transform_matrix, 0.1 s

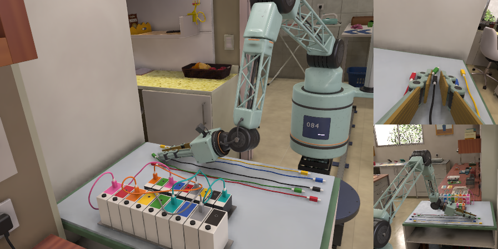R 788 -465 34, 0 -94 -34, -100 0 0, 20. Base. Camera 1692 170 597, -80 -47 -38, -48 87 -7
matrix: 0.001 -1.000 0.001 0.788 -0.345 -0.001 -0.939 -0.465 0.939 0.001 -0.345 0.034; gripper: 0.020
base: 0.000 0.000 0.000

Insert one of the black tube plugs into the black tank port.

matrix: 0.001 -1.000 0.001 0.788 -0.344 -0.001 -0.939 -0.465 0.939 0.001 -0.344 0.033; gripper: 0.000
